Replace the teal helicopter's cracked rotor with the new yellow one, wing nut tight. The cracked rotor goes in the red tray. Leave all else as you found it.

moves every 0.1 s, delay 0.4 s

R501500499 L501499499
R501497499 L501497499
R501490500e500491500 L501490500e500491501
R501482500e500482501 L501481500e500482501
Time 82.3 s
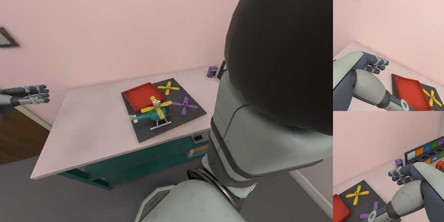C549 R550545332430554546557504582081t513490603i518589604m503590605r489590602e517506263 L412553308571529564570483430081t513510603i518411604m503411605r489410602e390540189 E461549

R502475499e500477500 L502474499e500476500
R502474499e499478499 L502473499e501476500
R501475499e499479499 L501475499e501477501
R500477500e499479500 L501477500e500478501
R501481500e500479501 L501481500e499480500
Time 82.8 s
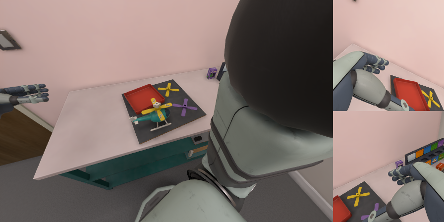C549 R550545332430554546557504582081t513490603i518589604m503590605r489590602e517507263 L412552308571529564570483430081t513510603i518411604m503411605r489410602e390541189 E461549

R501487500e501480503 L501487500e498483500
R502496499 L501496499
hold
hold
hold
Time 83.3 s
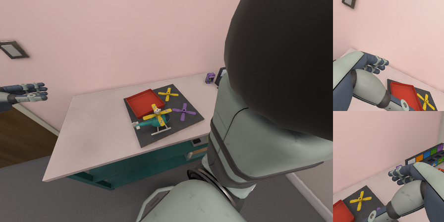C549 R550544332430554546557504582081t513490603i518589604m503590605r489590602e517507263 L412552308571529564570483430081t513510603i518411604m503411605r489410602e390540189 E461549

hold
B500498498
B499490491
B498479481
B497466470
B496456460
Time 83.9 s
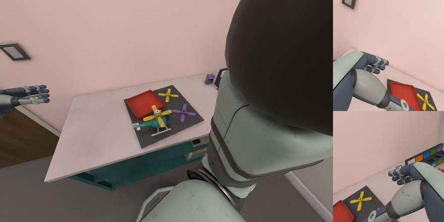C549 R550545332430554546557504582081t513490603i518589604m503590605r489590602e517506263 L412553308571529564570483430081t513510603i518411604m503411605r489410602e390540189 E461549

B495446451
B494441446
B493435442
B492433439
B493433439
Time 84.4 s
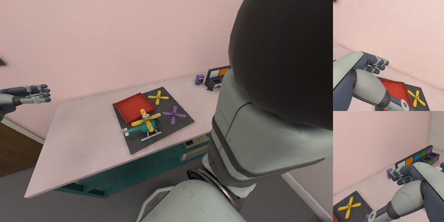C549 R551545332430554546557504582081t513490603i518589604m503590605r489590602e522506266 L413553308571529564570483430081t513510603i518411604m503411605r489410602e393540194 E461549

B493435440
B493439444
B494446450
B496455459
B497463467
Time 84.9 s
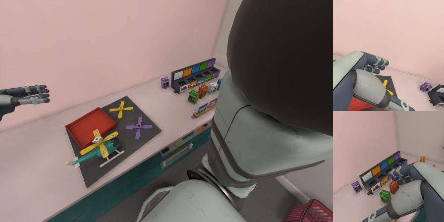C549 R550545332430554546557504582081t513490603i518589604m503590605r489590602e517506263 L412553308571529564570483430081t513510603i518411604m503411605r489410602e390540189 E461549

B498475477
B499487487
L498499497
hold
hold
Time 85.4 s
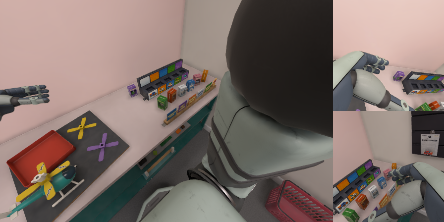C549 R550545332429554546557504582081t513490603i518589604m503590605r489590602e516506262 L412553307571529564570483430081t513510603i518411604m503411605r489410602e389540188 E461549

hold
hold
hold
hold
hold
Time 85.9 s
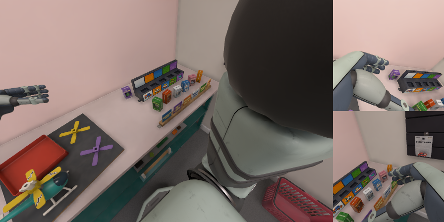C549 R550545332430554546557504582081t513490603i518589604m503590605r489590602e517506264 L412553308571529564570483430081t513510603i518411604m503411605r489410602e391540190 E461549

hold
hold
Li501500500r500509501
Lm501500500r500536496
Li502500500m502500500r502553473
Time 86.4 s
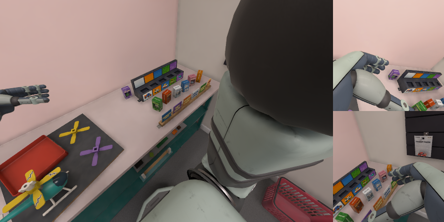C549 R550545332430554546557504582081t513490603i518589604m503590605r489590602e517506263 L412553308571529564570483430081t513510603i518411604m503411605r489410602e390540189 E461549

Lr502543457
Lr502520463
hold
Lr500501494
Lr500500496
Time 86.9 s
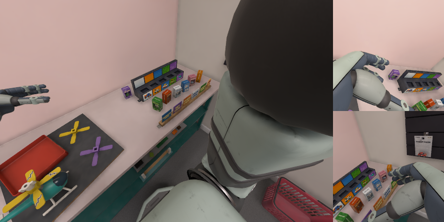C549 R550545332430554546557504582081t513490603i518589604m503590605r489590602e517506263 L412553308571529564570483430081t513510603i519411604m505411605r490457587e390540189 E461549

Lr500499496 E510500
E534500
E568500
E601500
E624500
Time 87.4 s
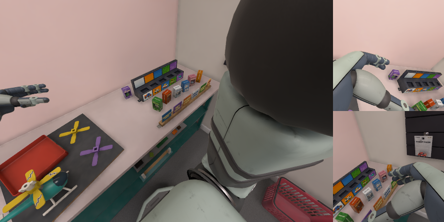C549 R550545332430554546557504582081t513490603i518589604m503590605r489590602e517506263 L412553308571529564570483430081t513511603i520411604m505411605r491467558e390540189 E461549

E631501
E620501
E594501
E558500
hold
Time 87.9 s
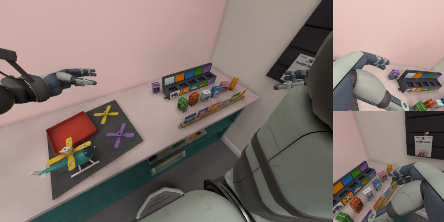C549 R587545301455554571586504551081t513490603i518589604m503590605r489590602e529506252 L452553336591529529535483408081t513511603i520411604m505411605r491466555e383540237 E485549

hold
hold
hold
hold
hold
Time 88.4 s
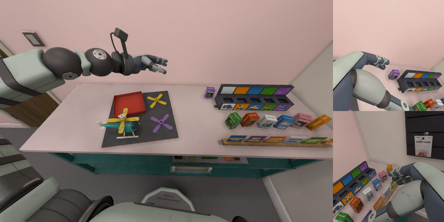C549 R608545261486554583599504514081t513490603i518589604m503590605r489590602e535506238 L496553345595529492497483402081t513511603i520411604m505411605r491466555e394540280 E508549

R501504505498498500500 L497501498500500503500t500498501i500505501m500502500
R502508512496496500500e503500504 L492503497501500506500t500495501i500508501m500506500
R502514521494493501500e505500506 L485506497501500510500t500492501i500510501m500509500
R499518527492490501500 L479509496501500513500t500490501i500510500m500510500
R496523533490487501500 L473512495502500516500t500489500i500510500m500510500
R492526537490485501500e509502516 L469515494502500518500t500490500i500504500
R487528538490484502500e506503515 L466517494502500520500t500496500i500503500m500505500
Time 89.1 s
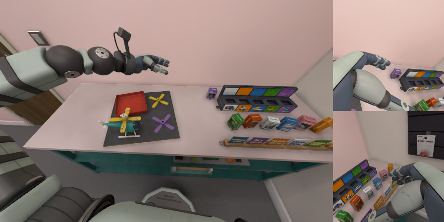C549 R608548264483557580598505518081t513490603i518589604m503590605r489590602e536506239 L494554345594534491497483401078t513507604i520418605m505415605r491466555e394539279 E508549

R482527536491484502500e504503513 L465518494502500520500t500496500i500502500m500504500e495499490
R478528535491483502500e503504514 L464519493502500520500t500491500i500505500m500504500e494505494
R475527534492483502500e502505515 L466520494502500519500t499500500i500501500m500501500e494507498
R471527533493483503500e501504512 L466521494502500519500t500497500i500502500m500503500e495506498
R467527532494483504500e501504511 L467522494502500520500t500503500i500499500m500501500e496505499
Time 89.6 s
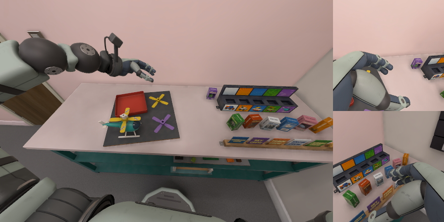C549 R605559279465568565592511537081t513490603i518589604m503590605r489590602e540507246 L481562343581558492501485401055t513494605i520427606m505426605r491466555e391538273 E508549

R465526529496483504500e502502508 L469522494502499520500t500501500i500499500e498502499
R464525527497484504500e503503510 L472522494502499520500m500499500e500499499
R462525526497484505500e505502508 L475522495502500519500
R461524525498484505500e506504510 L478523495502500519500
R459524524499484505500e508503509 L481524496501500520500
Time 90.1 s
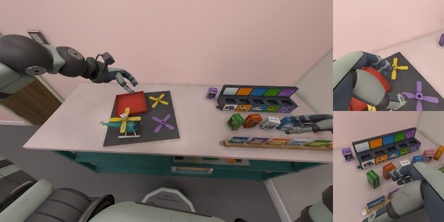C549 R590574297445573541576522561081t513490603i518589604m503590605r489590602e541509252 L462573340557582495505490401048t513490605i520431606m505430605r491466555e388541271 E508549

R458523522500485506500 L485523496501500520500
R457523521501486507500e509506515 L491521497502500518500e513485506
R456523520502487507500e510508517 L495519497502500515500e515485506
R455521519502487507500 L498513498501500511500e514488507
R454522517503487507500e508513521 L500509498501500508500
